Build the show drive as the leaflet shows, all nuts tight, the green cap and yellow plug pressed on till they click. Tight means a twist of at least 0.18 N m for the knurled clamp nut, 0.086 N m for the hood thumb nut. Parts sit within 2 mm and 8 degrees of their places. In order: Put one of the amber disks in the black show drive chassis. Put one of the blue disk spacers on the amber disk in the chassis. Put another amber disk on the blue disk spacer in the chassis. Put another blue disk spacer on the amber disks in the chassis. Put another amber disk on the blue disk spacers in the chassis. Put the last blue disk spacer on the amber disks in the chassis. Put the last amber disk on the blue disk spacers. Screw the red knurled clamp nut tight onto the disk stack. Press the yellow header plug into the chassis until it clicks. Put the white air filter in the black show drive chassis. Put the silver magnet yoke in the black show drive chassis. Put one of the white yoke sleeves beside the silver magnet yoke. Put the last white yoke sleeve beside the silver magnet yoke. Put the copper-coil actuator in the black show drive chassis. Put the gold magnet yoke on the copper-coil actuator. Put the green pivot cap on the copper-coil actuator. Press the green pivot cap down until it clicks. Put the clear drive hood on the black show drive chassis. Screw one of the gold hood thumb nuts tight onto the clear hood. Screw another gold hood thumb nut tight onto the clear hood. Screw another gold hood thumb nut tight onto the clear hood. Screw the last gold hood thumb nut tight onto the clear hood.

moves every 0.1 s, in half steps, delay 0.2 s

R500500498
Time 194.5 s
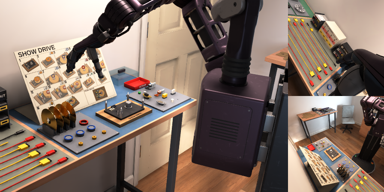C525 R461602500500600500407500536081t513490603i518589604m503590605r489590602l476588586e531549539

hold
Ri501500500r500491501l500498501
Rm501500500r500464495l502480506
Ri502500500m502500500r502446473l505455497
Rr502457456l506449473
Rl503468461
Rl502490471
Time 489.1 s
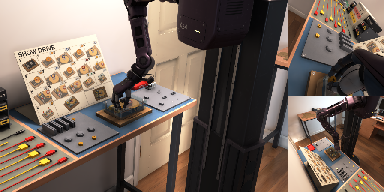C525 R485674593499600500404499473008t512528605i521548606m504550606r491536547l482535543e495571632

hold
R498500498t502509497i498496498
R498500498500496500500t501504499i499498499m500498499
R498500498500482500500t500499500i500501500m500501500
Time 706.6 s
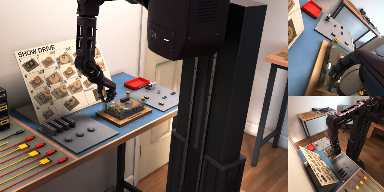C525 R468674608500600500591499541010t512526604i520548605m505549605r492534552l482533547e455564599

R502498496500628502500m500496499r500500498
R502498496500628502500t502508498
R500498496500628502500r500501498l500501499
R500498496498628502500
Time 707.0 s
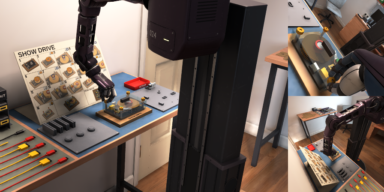C525 R469674608500600501584500445010t512526604i520548605m505549606r492534550l482534545e458567600

R500498496498628502500
R500498496498628500500
R498498496500630500500e520510510
R498498496500628502500
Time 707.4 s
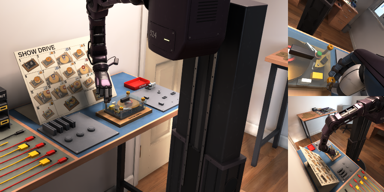C525 R468674608500600500521500402009t512527604i520548606m506549606r492535549l482534544e462570602

R498498496500626502500
R498498496500628502500
R498500498500628500500
R498498498500630500500
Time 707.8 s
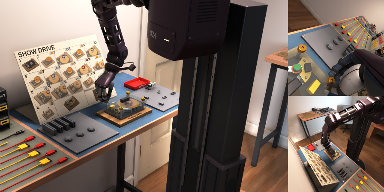C525 R468674607500600500438500422010t512527604i520548606m506549606r492535549l482534544e466570604

R498498498500626500500
R498500498502626500500
R500500500502618500500
R500498500502580500500
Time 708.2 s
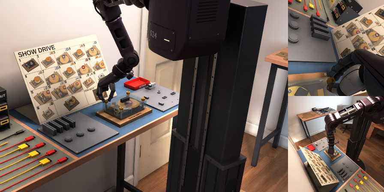C525 R468674607500600499400500500009t511526604i520548605m506549606r492535549l482534544e467569605

Rt505508498m499495498l500500499
R500500500
R500500500500500500500
R500500498
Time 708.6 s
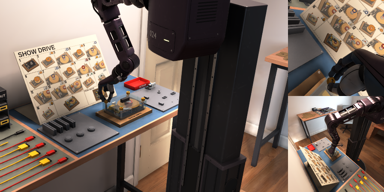C525 R468673608500600500410500544009t511527604i520548605m505549606r492535548l482535544e466569604

Rt502504499i500498499m500498499
Rt499500500i500499500m501500500
Rt500498500i500502500m500502500
Rt500496500i500504500m500504500
Rt501494500i500509500m499508500r500500502l500500501
Rt501495500i499509500m500507500r500498503l500499503
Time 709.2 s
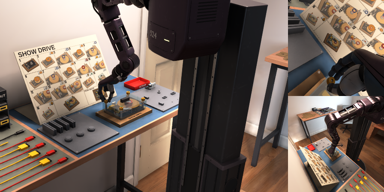C525 R468674608500600500410500544013t511525604i520550605m505551606r492535548l482534544e466569604

Rt501499500i499505500m500504500
Rt501501500i500501500r500498503l501498503
R500496498m500499499r500500502l501499503
R500490498r500500502
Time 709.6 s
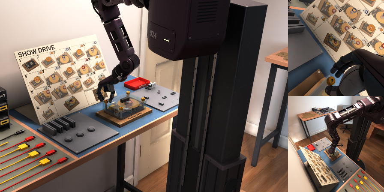C525 R468674608500600500410500544024t512521604i520557605m505558606r492533551l481533546e466569604

R500486498500496500500
R500484498500488500500r500500502l500500501
R502488498500464500500l500500501
R508494496500428500500
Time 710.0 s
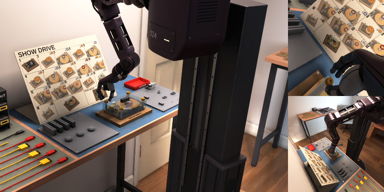C525 R468672608500600500410500543022t512522604i520557605m505557605r492533554l482533549e466568604

R510498498500400500500r500501501
R512500502500388500500
R512500508500390500500
R508500510500390500500
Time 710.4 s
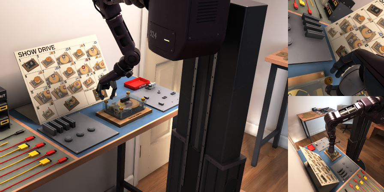C525 R469671608500600500400500491022t512522604i520557605m505557605r492533555l482533550e466567605

R504498512500388500500
R498498514500390498500e492514492
R492498512500390498500
R486498506500390498500
